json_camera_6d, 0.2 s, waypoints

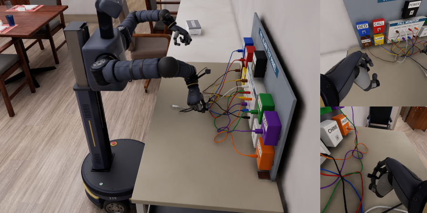R 233 24 1520, 52 77 38, -33 59 -74, 1, tips 17 34 106, 20 56 108, 6 45 63, -10 41 57, -22 41 51. L 137 -368 1779, 3 100 8, -100 3 2, 13, tips 17 -27 107, 17 -67 107, 6 -43 74, -10 -40 66, -21 -39 59. Base. Camera 941, -4 -82 -57
{"right": {"position": [0.233, 0.024, 1.520], "rotation": [0.788, -0.259, -0.559, -0.331, 0.588, -0.738], "gripper": 0.001, "thumb": [0.017, 0.034, 0.106], "index": [0.020, 0.056, 0.108], "middle": [0.006, 0.045, 0.063], "ring": [-0.010, 0.041, 0.057], "little": [-0.022, 0.041, 0.051]}, "left": {"position": [0.137, -0.368, 1.779], "rotation": [-0.022, 0.083, -0.996, -0.999, 0.030, 0.024], "gripper": 0.013, "thumb": [0.017, -0.027, 0.107], "index": [0.017, -0.067, 0.107], "middle": [0.006, -0.043, 0.074], "ring": [-0.010, -0.040, 0.066], "little": [-0.021, -0.039, 0.059]}, "base": [0.000, 0.000, 0.000]}

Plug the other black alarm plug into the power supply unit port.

{"right": {"position": [0.238, -0.017, 1.494], "rotation": [0.773, -0.196, -0.604, -0.291, 0.736, -0.611], "gripper": 0.000, "thumb": [0.019, 0.042, 0.102], "index": [0.021, 0.047, 0.103], "middle": [0.006, 0.045, 0.062], "ring": [-0.011, 0.042, 0.057], "little": [-0.021, 0.041, 0.051]}, "left": {"position": [0.137, -0.368, 1.778], "rotation": [-0.022, 0.084, -0.996, -0.999, 0.031, 0.024], "gripper": 0.013, "thumb": [0.017, -0.027, 0.107], "index": [0.017, -0.067, 0.107], "middle": [0.006, -0.043, 0.074], "ring": [-0.010, -0.040, 0.066], "little": [-0.021, -0.038, 0.059]}, "base": [0.000, 0.000, 0.000]}
